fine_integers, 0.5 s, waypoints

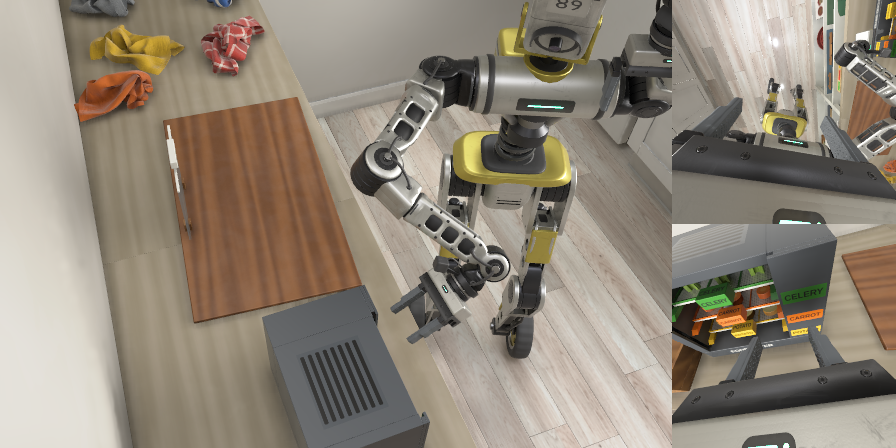R 523 -269 137, 39 -76 -51, -89 -45 0, 64. L 330 89 565, 0 0 -100, 0 -100 0, 110. Base. Camera 1242 -345 1330, -63 -5 -78, -8 100 0
52303,-26903,13727,20119,-12333,11400,6438,33047,8860,56472,31403,1,-10,11000,0,0,0

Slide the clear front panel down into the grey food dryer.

39847,-38538,18509,21113,-12973,10248,9538,33024,8821,56470,31413,3,4,11000,-2,3,1
